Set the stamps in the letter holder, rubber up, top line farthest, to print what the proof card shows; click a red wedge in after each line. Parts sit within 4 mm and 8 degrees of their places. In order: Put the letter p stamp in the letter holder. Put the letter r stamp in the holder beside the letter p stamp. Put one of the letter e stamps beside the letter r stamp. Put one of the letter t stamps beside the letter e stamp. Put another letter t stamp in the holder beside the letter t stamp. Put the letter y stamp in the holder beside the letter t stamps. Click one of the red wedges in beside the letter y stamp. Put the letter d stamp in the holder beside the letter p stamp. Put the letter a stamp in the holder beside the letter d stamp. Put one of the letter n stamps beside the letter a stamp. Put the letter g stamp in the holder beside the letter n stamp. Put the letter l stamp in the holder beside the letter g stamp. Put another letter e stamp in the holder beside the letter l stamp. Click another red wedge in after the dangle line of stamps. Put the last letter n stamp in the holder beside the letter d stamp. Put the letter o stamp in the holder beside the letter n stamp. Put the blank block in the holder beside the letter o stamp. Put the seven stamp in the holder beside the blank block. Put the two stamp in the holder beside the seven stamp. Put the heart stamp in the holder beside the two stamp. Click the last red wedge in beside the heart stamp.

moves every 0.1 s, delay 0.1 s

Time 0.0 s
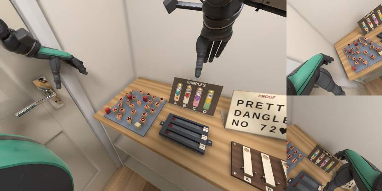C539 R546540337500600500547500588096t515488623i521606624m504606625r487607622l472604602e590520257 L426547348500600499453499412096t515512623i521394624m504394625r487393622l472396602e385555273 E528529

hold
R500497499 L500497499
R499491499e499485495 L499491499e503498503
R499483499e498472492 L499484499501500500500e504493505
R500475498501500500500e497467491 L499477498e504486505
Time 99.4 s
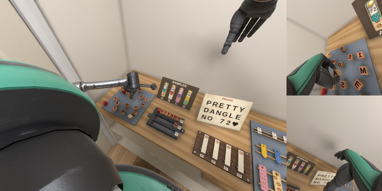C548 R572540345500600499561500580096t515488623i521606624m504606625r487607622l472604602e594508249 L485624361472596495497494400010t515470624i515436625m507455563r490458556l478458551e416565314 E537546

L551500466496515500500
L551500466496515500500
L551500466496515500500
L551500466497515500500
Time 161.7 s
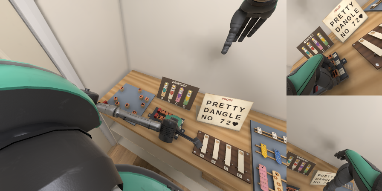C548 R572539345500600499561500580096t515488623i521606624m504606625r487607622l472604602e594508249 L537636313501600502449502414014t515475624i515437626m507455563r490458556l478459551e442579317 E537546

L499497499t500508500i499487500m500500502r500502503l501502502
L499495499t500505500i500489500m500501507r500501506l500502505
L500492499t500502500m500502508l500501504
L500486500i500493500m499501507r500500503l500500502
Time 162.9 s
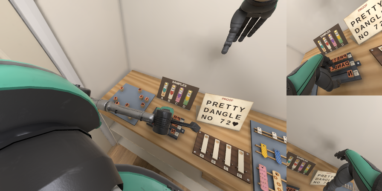C548 R572539345500600499561500580096t515488623i521606624m504606625r487607622l472604602e594508249 L526624319506600500478501402025t515481624i515425625m506457574r490460566l479461559e434575318 E537546

L445500530500456493500e471487493
L446501529501456493500e475487493
L447502528503457494500e479487494
L452504525503461496500e484489495
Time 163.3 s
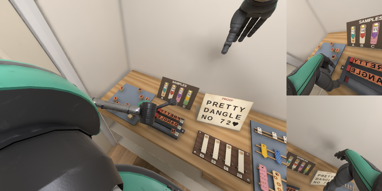C548 R572539345500600499561500580096t515488623i521606624m504606625r487607622l472604602e594508249 L500624333516598509548500412025t515481624i515426625m506457574r490460566l479461560e419567315 E537546

L460507521503467497500
L473510515502477498500
L485511509501487499500
L494509504
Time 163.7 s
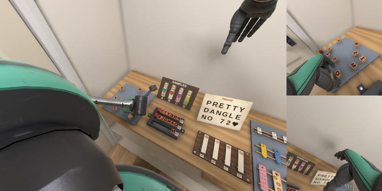C548 R572540345500600499561500580096t515488623i521606624m504606625r487607622l472604602e594508249 L486627341515597518578500438025t515481624i515426625m506457574r490460566l479461560e416566313 E537546

L499507501
hold
L500501499500500500500
hold
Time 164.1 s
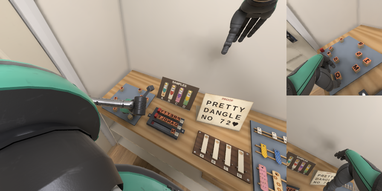C548 R572540345500600499561500580096t515488623i521606624m504606625r487607622l472604602e594508249 L484630342514597519581500441025t515481624i515426625m506457574r490460566l479461560e416566312 E537546

hold
hold
L500504500t500496500i500505500
L501508500501499500500
L500510499t500496500i500505500
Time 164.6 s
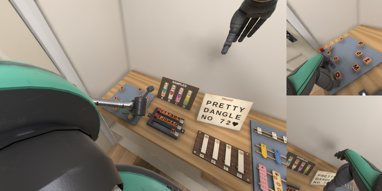C548 R572540345500600499561500580096t515488623i521606624m504606625r487607622l472604602e594508249 L484631342514597519581500441022t515479624i515428625m506457574r490460566l479461560e416567312 E537546

L500510499t500496500i500505500
L500508500i500505500
L500507500t500496500i500505500
L500505500t500496500i500505500
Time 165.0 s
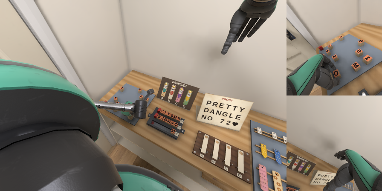C548 R572540345500600499561500580096t515488623i521606624m504606625r487607622l472604602e594508249 L485635342514597520581500442014t515475624i516434626m506457574r490460566l479461560e417569311 E537546

L500503500t500496500i500505500
Lt500499500i500502500
Lt501495499i501507498m500500499r500500499l500500499
Lt501489497i502512496m500500497r500500497l500500497
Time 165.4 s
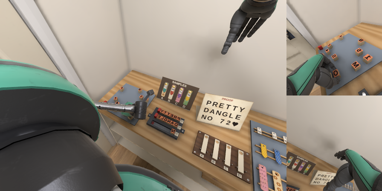C548 R572540345500600499561500580096t515488623i521606624m504606625r487607622l472604602e594508249 L485636342514597520581500442011t515473625i515436626m506457574r490460566l479461560e417570311 E537546

Lt501486496i502514495
L500497500m500500497r500500497l501500497
L500492499t501485496i502514496m500500497r500500497
L500484499m500500497r500500497l501499498
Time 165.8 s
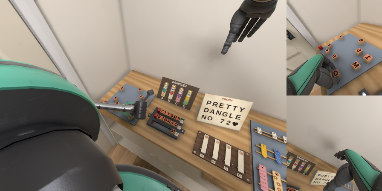C548 R572540345500600499561500580096t515488623i521606624m504606625r487607622l472604602e594508249 L484635342514597520581500442010t515472624i516438625m506456571r490460562l479461556e417569311 E537546

L500478500m500500497r500500497l500500498
L502477499499502501500
L505479497499505501500i502514495m500500497r500499497l500500498
L514486493499513501500
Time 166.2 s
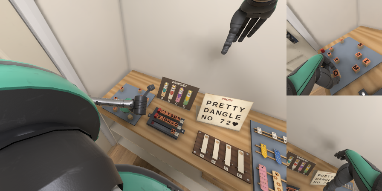C548 R572540345500600499561500580096t515488623i521606624m504606625r487607622l472604602e594508249 L485627342514597519580500440010t515472624i516438626m506456567r491460559l479460554e416567312 E537546

L524492489498522501500m500500497l500499498e503497505
L534497484496532501500r499499499e504497506
L540499481495539501500e504498505
L543500479494543500500m500499498r499499499l500499499e503498504
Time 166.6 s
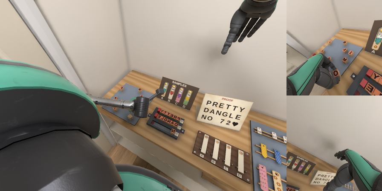C548 R572540345500600499561500580096t515488623i521606624m504606625r487607622l472604602e594508249 L497624336518598509553498415010t515472624i516438625m506456564r490459557l479459552e417565314 E537546

L545500478494544499500e504497505
L545500478494545498500e506498505
L546501478493544498500e509500507
L543505480493539497500
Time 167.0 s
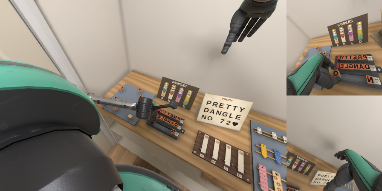C548 R572539345500600499561500580096t515488623i521606624m504606625r487607622l472604602e594508249 L518624325516598485483488402010t515472624i516438625m506455562r490458556l478458551e421565317 E537546

L538508482494532497500
L528511486496522498500
L518512491497512498500
L509511495498505499500
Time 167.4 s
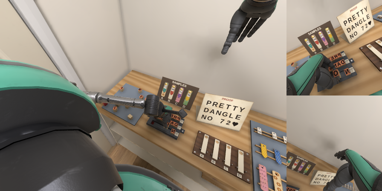C548 R572540345500600499561500580096t515488623i521606624m504606625r487607622l472604602e594508249 L530628318512596475452483414010t515472624i516438625m506455562r490458556l478458551e426568319 E537546

L504508498
L502505499
L501502499500500499500
hold
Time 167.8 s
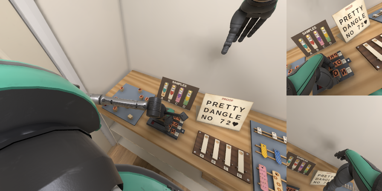C548 R572540345500600499561500580096t515488623i521606624m504606625r487607622l472604602e594508249 L532631317512596473449482416010t515472624i516438625m506455562r490458556l478458551e428571318 E537546

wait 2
L500501500
L500503499499498500500
L501504499
L501505499
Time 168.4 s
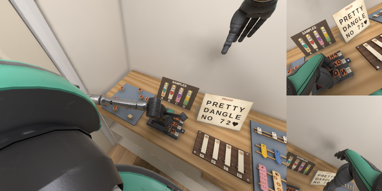C548 R572540345500600499561500580096t515488623i521606624m504606625r487607622l472604602e594508249 L532632317512595473450482415010t515472624i516438625m506455562r490458556l478458551e428571318 E537546

L501505499
L502503500501499499500
L502502501503499498500
L501503498505500497500
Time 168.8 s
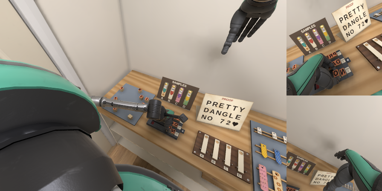C548 R572540345500600499561500580096t515488623i521606624m504606625r487607622l472604602e594508249 L532633317513595473451483415010t515472624i516438625m506455562r490458556l478458551e429572317 E537546

L500504496507500496500
L500504496508500495500
L499504496508500495500
L499503497506500496500
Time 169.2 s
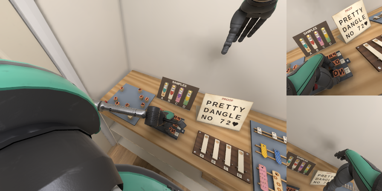C548 R572540345500600499561500580096t515488623i521606624m504606625r487607622l472604602e594508249 L533635316519597482450493413010t515472624i516438625m506455562r490458556l478458551e427574315 E537546

hold
hold
Lt503485496r500499500
Lt502488497i501511497
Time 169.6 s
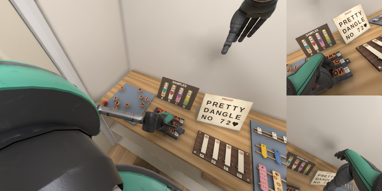C548 R572540345500600499561500580096t515488623i521606624m504606625r487607622l472604602e594508249 L533636316522597487450500413010t515472624i516438625m506455562r490458556l478458551e426575314 E537546

Lt501495499i501504499
L500501500t500501500i500499500r500501500
Li500499500
Lt500502500i500499500
